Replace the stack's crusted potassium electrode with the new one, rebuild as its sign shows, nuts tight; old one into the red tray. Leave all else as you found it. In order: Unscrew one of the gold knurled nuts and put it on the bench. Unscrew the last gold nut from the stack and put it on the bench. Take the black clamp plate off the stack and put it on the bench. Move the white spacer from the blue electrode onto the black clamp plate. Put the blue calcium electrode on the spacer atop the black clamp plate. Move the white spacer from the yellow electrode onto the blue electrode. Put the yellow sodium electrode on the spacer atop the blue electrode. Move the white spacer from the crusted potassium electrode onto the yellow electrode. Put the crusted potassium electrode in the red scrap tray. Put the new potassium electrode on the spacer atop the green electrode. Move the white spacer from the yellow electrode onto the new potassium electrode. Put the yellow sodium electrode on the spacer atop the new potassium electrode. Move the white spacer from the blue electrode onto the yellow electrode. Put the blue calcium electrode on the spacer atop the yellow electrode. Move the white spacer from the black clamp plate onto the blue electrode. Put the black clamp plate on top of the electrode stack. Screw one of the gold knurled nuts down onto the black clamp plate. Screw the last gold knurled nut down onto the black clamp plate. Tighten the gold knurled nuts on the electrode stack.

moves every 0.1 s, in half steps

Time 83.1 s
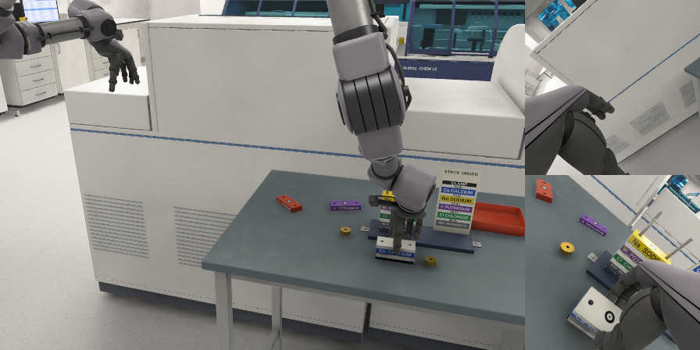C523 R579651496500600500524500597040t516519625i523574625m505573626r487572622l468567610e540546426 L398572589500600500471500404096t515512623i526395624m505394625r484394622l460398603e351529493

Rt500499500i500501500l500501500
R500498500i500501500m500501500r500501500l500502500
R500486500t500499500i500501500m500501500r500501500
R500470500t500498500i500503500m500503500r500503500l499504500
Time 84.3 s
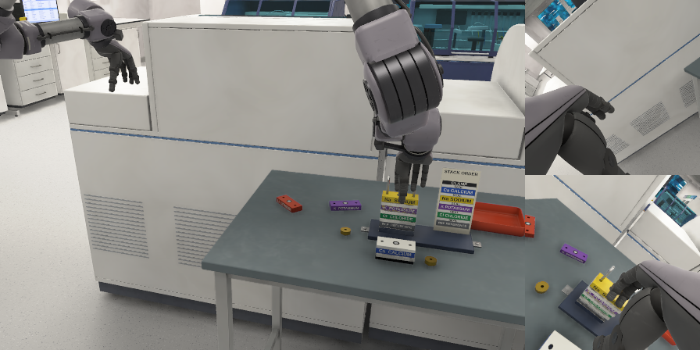C523 R583619507500600500524500597050t515514625i523579625m505579626r486579622l465580610e548538415 L398572589500600500471500404096t515512623i526395624m505394625r484394622l460398603e351529493

R523438582
R524452583
R519478572
R513508550
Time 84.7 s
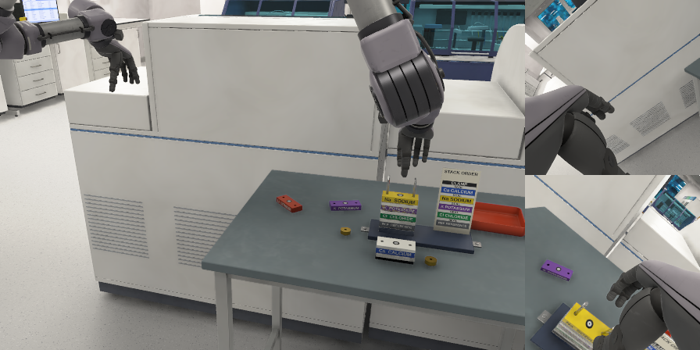C523 R587612523500600500524500597050t515514625i523579625m505579626r486579622l465580610e552542425 L398572589500600500471500404096t515512623i526395624m505394625r484394622l460398603e351529493

R507544524
R504566509
R501576502
R499574498
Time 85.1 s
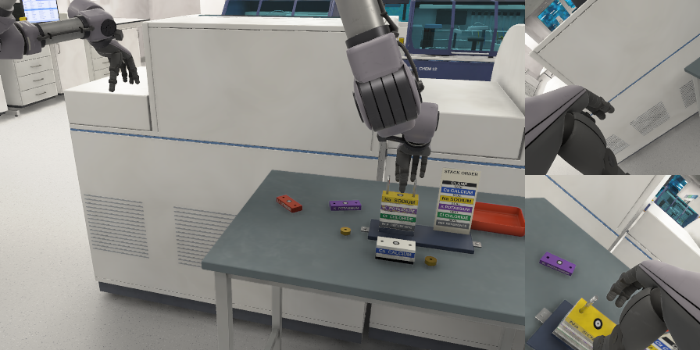C523 R588625525499600500523500597050t515514625i523579625m505579626r486579622l465580610e548547434 L398572589500600500471500404096t515512623i526395624m505394625r484394622l460398603e351529493

R499558498
R500542500
R500520500
hold
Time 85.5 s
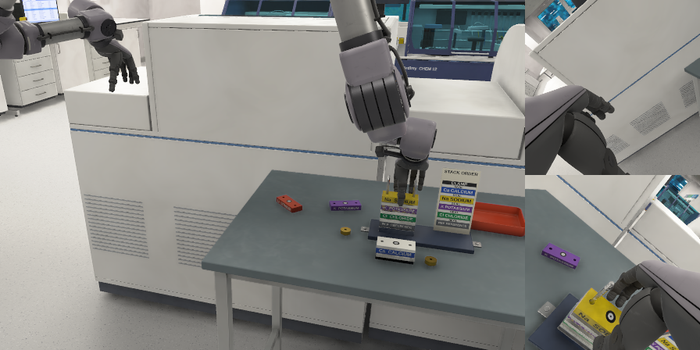C523 R588633525500600500523500597050t515514625i523579625m505579626r486579622l465580610e545549439 L398572589500600500471500404096t515512623i526395624m505394625r484394622l460398603e351529493

hold
hold
Rt500503500i500498500m500497499r500498500
Rt500506500i500495500m500494499r500495500l501497500
Rt500509500i499492500m500491500r501492500l501493500
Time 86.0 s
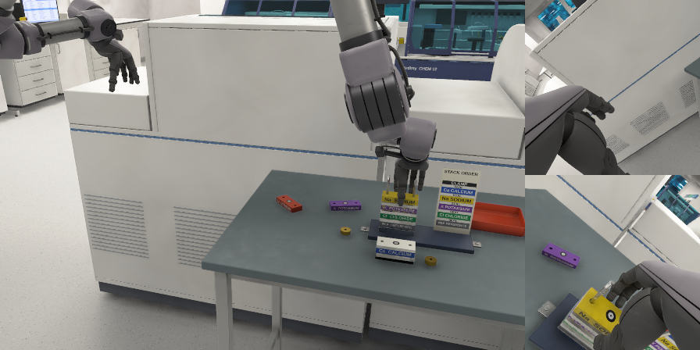C523 R588633525500600500524500597045t515516625i523577625m505576625r487577622l465579610e545549439 L398572589500600500471500404096t515512623i526395624m505394625r484394622l460398603e351529493

Rt500511500i499490500m500490500r501490500l502491500
Rt500511500i499490500m500490500r501489500l502490500
Rt500500499i500499500m500499500r500495500
R500500500t502522493i499490497m500495498r500497499
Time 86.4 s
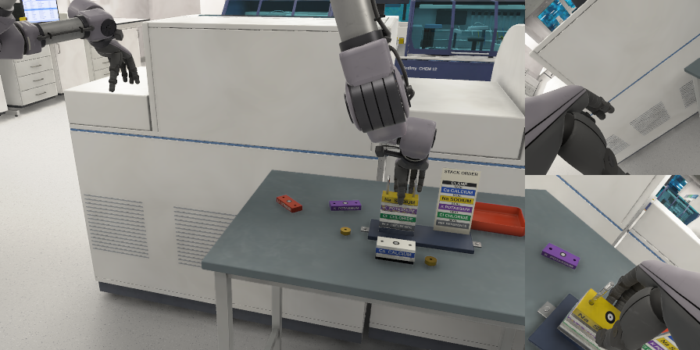C523 R588632525500600500524500597033t515521625i523570626m505569626r487567622l468567610e545549439 L398572589500600500471500404096t515512623i526395624m505394625r484394622l460398603e351529493

R500498500t505543481i498480493m500490495r500494498
R500488500t507554469i498471488m500484493r501492497
R500474500t507552470
R500462500t507553470i497468487m500482493l501497500
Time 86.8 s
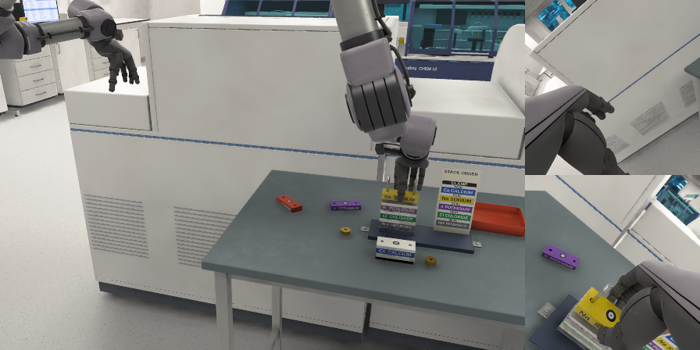C523 R588630525500600500524500597029t515526624i523570625m505569625r487568622l468566610e546549437 L398572589500600500471500404096t515512623i526395624m505394625r484394622l460398603e351529493

R501454502t507552470
R500450500t507551471i497469488
R500450500t507549474i498471489m500483494r501492498
R500450500t506547476i498473490m500484494r501493498
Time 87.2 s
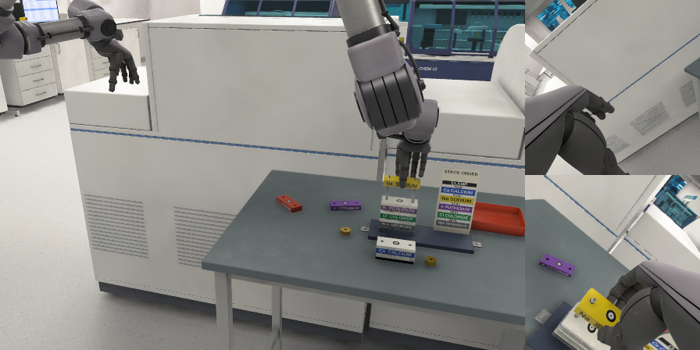C523 R588620525500600500524500597029t515525624i523570625m505569625r487568622l468563610e549546432 L398572589500600500471500404096t515512623i526395624m505394625r484394622l460398603e351529493

R500454500t506545477
R497458492t506544479i498474491m500485494
R493470480t506543479i498475491
R488500459t506543480
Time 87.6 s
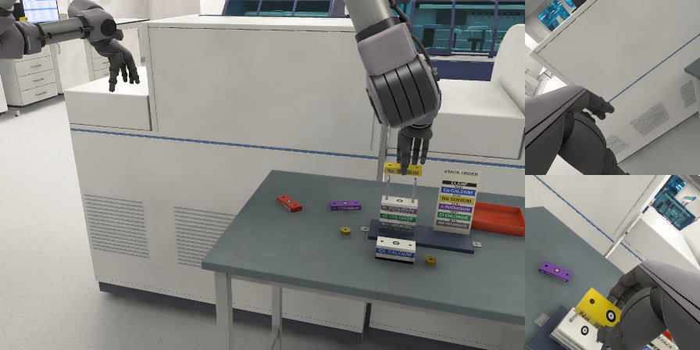C523 R587612523500600500524500597029t515525624i523570625m505569625r487568622l469563610e552543427 L398572589500600500471500404096t515512623i526395624m505394625r484394622l460398603e351529493

R483532441m500486495
R479556424
R476568417
R477574418
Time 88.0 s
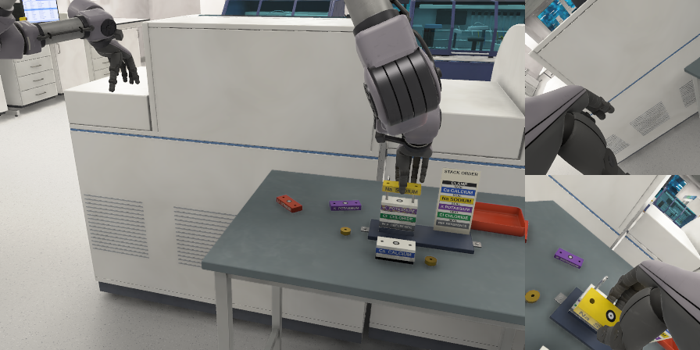C523 R583621509500600500524500597029t515525624i523570625m505569625r487568622l469563610e548540418 L398572589500600500471500404096t515512623i526395624m505394625r484394622l460398603e351529493

R477578426
R485578447
R489580464
R496568483
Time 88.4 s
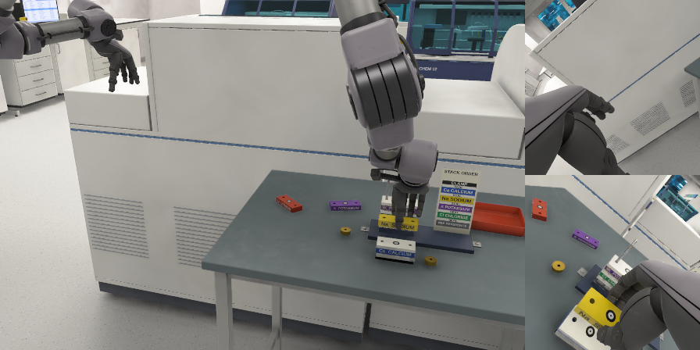C523 R579638497500600500524500597029t515525624i523570625m505569625r487568622l469563610e541542417 L398572589500600500471500404096t515512623i526395624m505394625r484394622l460398603e351529493

R498556494
R500538500
R500522500
R502508499
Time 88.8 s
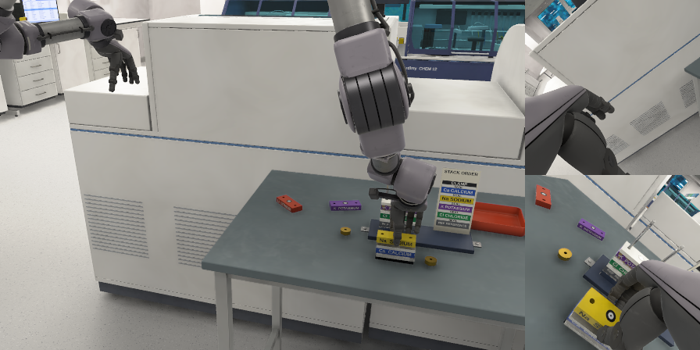C523 R579647496500600500524500597029t515525624i523570625m505569625r487568622l469563610e540545422 L398572589500600500471500404096t515512623i526395624m505394625r484394622l460398603e351529493

hold
R500500500
hold
Rt503533487i498481494m500489496r500495499
Rt501512498i499493499m500496499r500498500
Rt500499500i500501500m500501500r500501500
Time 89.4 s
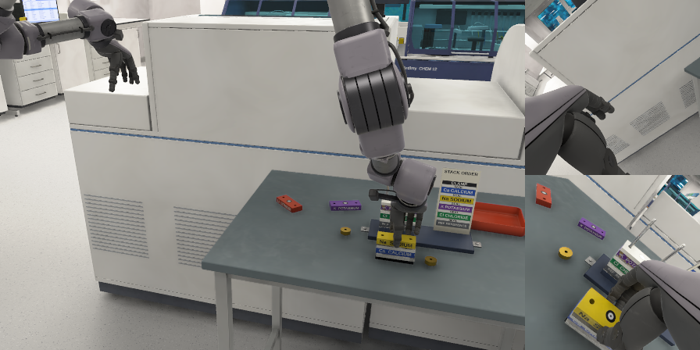C523 R579647496500600500524500597031t515523625i523570626m505569626r487568622l469563610e540545423 L398572589500600500471500404096t515512623i526395624m505394625r484394622l460398603e351529493

Rl500501500
Ri500501500m500501500r500501500l500502500
Rt500500499i500501500m500501500r500501500
R500498500t500498500i500503500m500503500r500503500l499503500
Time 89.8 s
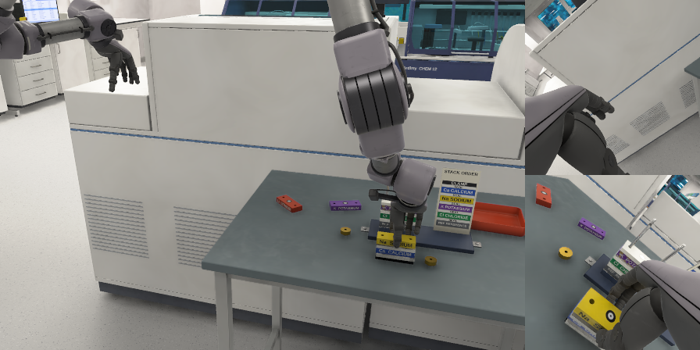C523 R579647496500600500524500597035t515522624i523572626m505572626r487570622l468565610e540545423 L398572589500600500471500404096t515512623i526395624m505394625r484394622l460398603e351529493

R500486500t500494500i501507500m500506500r499506500l498508500
R501470502t500492500i501509500m500508500r499509500l498511500
R501452502t500491500i501509500m500510500r499510500l497514500
R502436506t500493500i501507500r499508500
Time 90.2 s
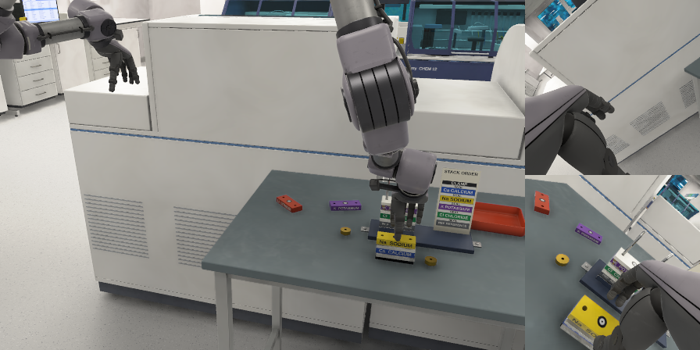C523 R579639496500600500524500597054t515513624i524583626m505582626r486581622l465580610e540543419 L398572589500600500471500404096t515512623i526395624m505394625r484394622l460398603e351529493

R504426512t500496500i500503499m500503499r500504500l499506499
R507424524i500500499
R513424542i500498500
R517426559
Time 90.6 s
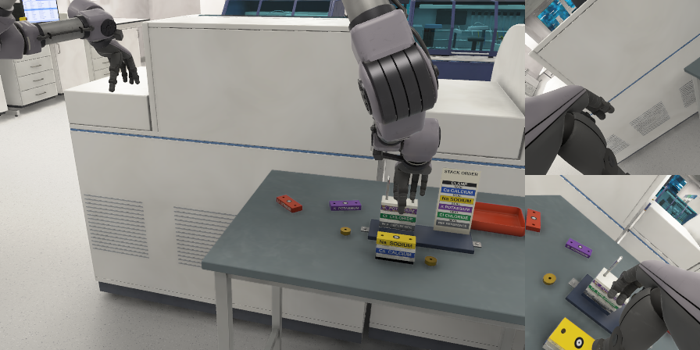C523 R581624503500600500524500597058t515510624i524583625m505583625r486583622l464583609e546538413 L398572589500600500471500404096t515512623i526395624m505394625r484394622l460398603e351529493

R522430580
R525440588
R525452585
R522470573
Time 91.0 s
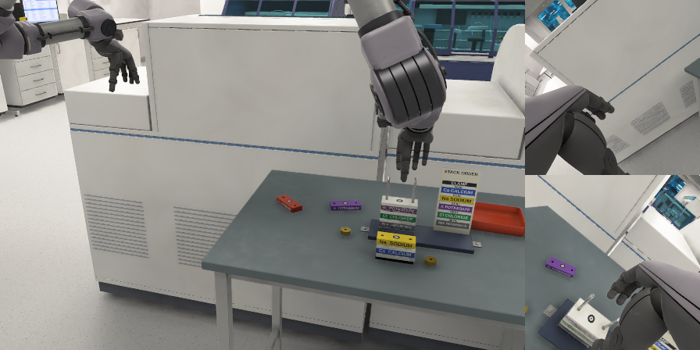C523 R586612520500600500524500597058t515510624i524583625m505583625r486583622l464583609e552541422 L398572589500600500471500404096t515512623i526395624m505394625r484394622l460398603e351529493

R514506548
R507540527
R502564510
R500572503500500497500
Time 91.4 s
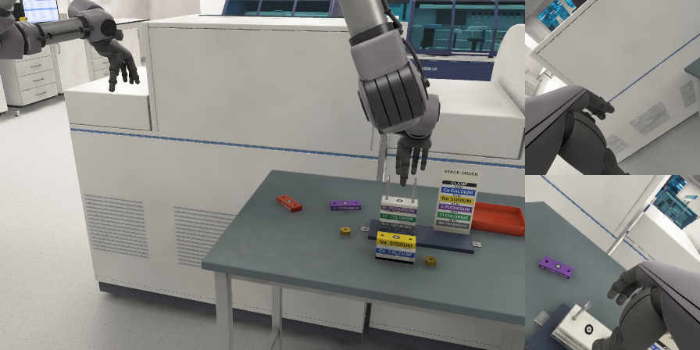C523 R588621525500600500524500597058t515510624i524583625m505583625r486583622l464583609e549546432 L398572589500600500471500404096t515512623i526395624m505394625r484394622l460398603e351529493

R500576500
R499576498
R500558500
R500542500
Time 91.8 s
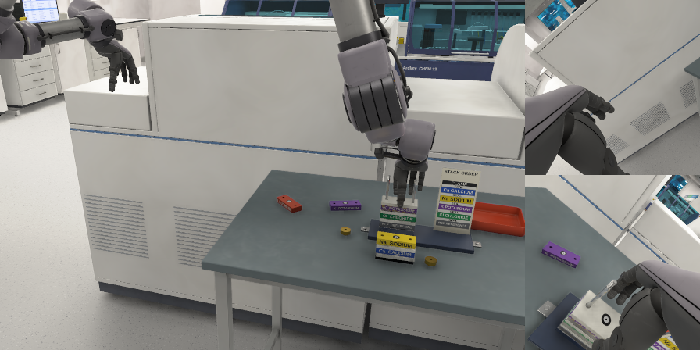C523 R588634525501600500523500597058t515510624i524583625m505583625r486583622l464583609e545550440 L398572589500600500471500404096t515512623i526395624m505394625r484394622l460398603e351529493

R500520500
hold
hold
hold
R502500499t500504500i500497500m500497500r500497500l501495500
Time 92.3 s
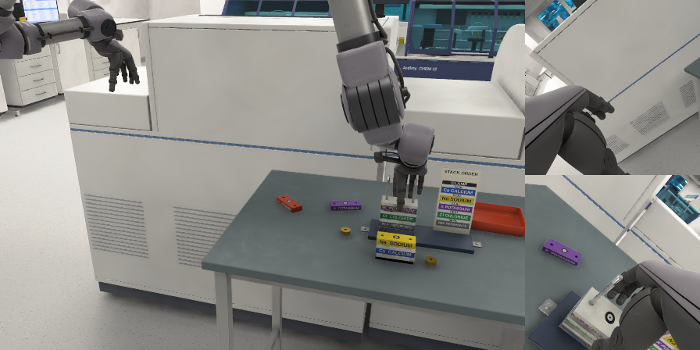C523 R588636525501600500524500597057t515510624i524583625m505583625r486583622l464583609e544550441 L398572589500600500471500404096t515512623i526395624m505394625r484394622l460398603e351529493

R502500499501500502500t500508500i499493500m500493500r501493500l502492500
Rt500510500i499490500m500491500r501490500l501494500
R502498499t500502500i500499500m500497500r500495500l501497500
Rt501514498i500493499m500497500r500495500l501496500
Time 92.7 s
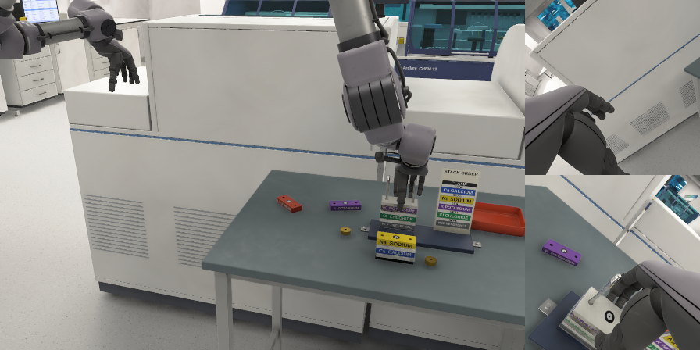C523 R588636525500600500524500597043t515518624i523576626m505576625r487574622l466575609e545550441 L398572589500600500471500404096t515512623i526395624m505394625r484394622l460398603e351529493

Rt503535490i499482496m500493498
Rt506551476i498471491m500486496r500497500l501497500
Rt506552473i497469489m500485495r501490497
R500486503t507552472i497467488m500482494r501489497l500498500
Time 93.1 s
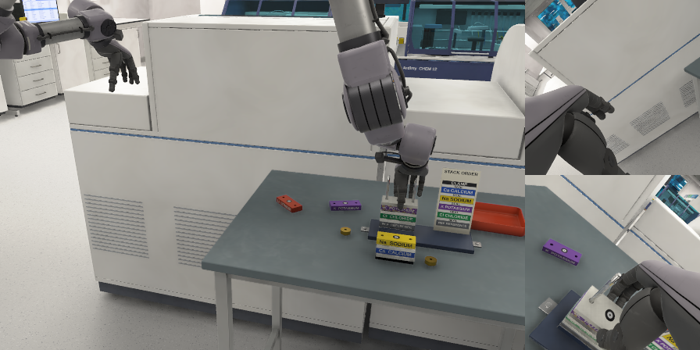C523 R588636525500600500524500597037t515523624i523575625m505575625r487574622l467572609e545550441 L398572589500600500471500404096t515512623i526395624m505394625r484394622l460398603e351529493

R500472503t506549475i497468489m500483495r501490497l501497500
R501458502t505545479i498472492m500485496r501492498
R501452502t504539484i498476494m500488497r500493498
R501448502t503532489i498481496m500491498r500495499
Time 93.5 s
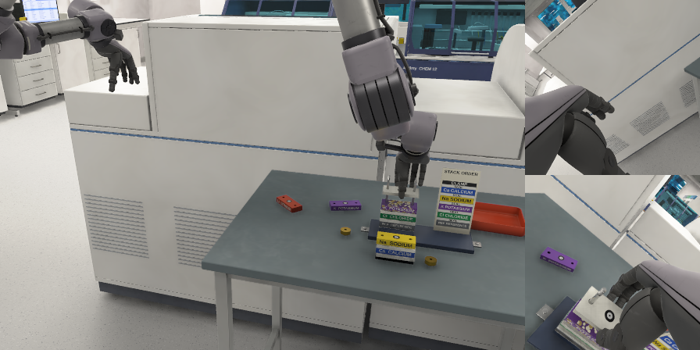C523 R588627525500600500524500597038t515522624i523575625m505574625r487573622l467569609e546548436 L398572589500600500471500404096t515512623i526395624m505394625r484394622l460398603e351529493

R501448502t502524493i499485497m500493498r500497499
R500448500t502516496i499490498m500495499r500498500
R500448500t501511498i499492499m500496500
R499450498t501513497i499491498m500496499
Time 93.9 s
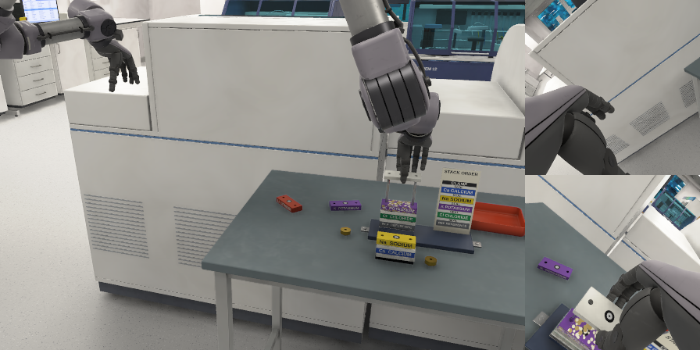C523 R588616525500600500524500597039t515520624i523575626m505574625r487573622l467569609e550545431 L398572589500600500471500404096t515512623i526395624m505394625r484394622l460398603e351529493

R497454492t502520495i499488497m500494498r500496499
R493476473t503531491i499482496m500492498r500495499
R487504453t504542484i498477494m500489497r500494499
R481536431t505545482i498475493m500488497r500494499
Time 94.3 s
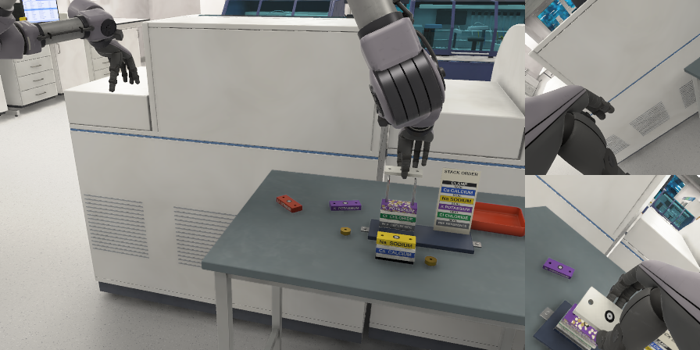C523 R586613518500600500524500597038t514521624i523574625m505574625r487573622l467569609e552541424 L398572589500600500471500404096t515512623i526395624m505394625r484394622l460398603e351529493

R476558417t505543482m500488496r500493498
R474570411t505541484i498477494
R476572417t505536487i498479495m500490497r500494499
R481578435t504531490i499482496m500491498r500495499
